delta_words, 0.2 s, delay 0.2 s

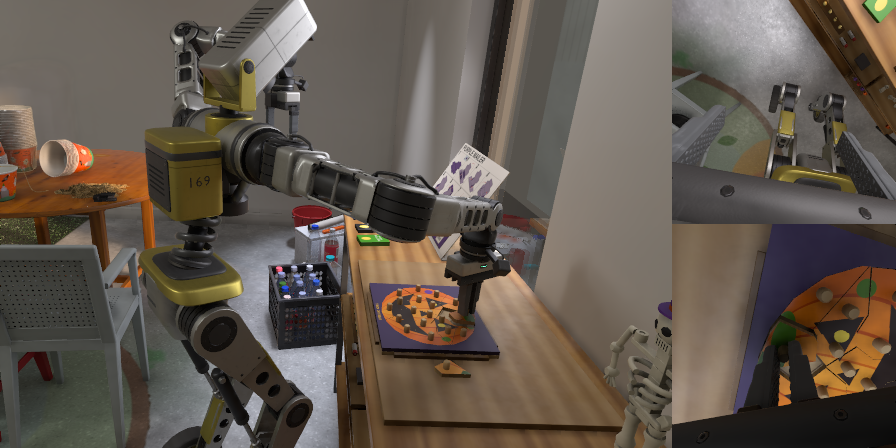R 301 493 882, 0 100 0, -86 0 -50, 11. L -141 239 1369, 0 100 0, 61 0 -79, 110. Base. Camera 549, 2 34 94, 100 -6 0

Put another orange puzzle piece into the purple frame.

R right 1 down 11 near 2 close 11 L right 0 B500500500
